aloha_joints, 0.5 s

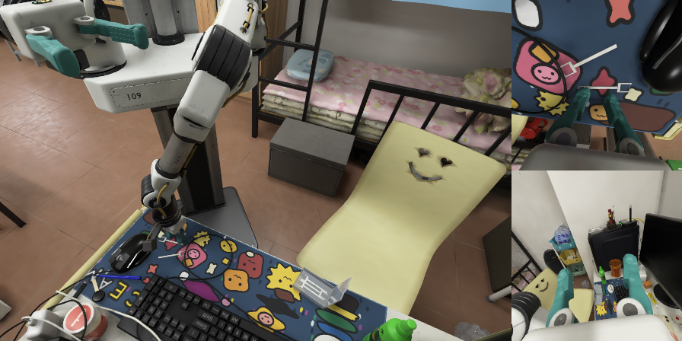R joints 17 -7 8 143 -63 -61 -143, 443 -84 556, 73 67 -7, 68 -73 4, 72. L joints -21 90 31 80 -75 33 -137, 335 -111 18, 1 1 -100, -76 -65 -1, 20. Torso joints 787. Camera 746 -33 655, -65 25 -72, 34 94 2
[-0.362, 1.564, 0.547, 1.400, -1.302, 0.583, -2.388, 0.28, 0.290, -0.129, 0.139, 2.493, -1.091, -1.073, -2.501, 1.00, 0.787]

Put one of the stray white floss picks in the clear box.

[-0.367, 1.539, 0.532, 1.427, -1.330, 0.545, -2.346, 0.28, 0.291, -0.129, 0.139, 2.491, -1.093, -1.073, -2.499, 1.00, 0.786]
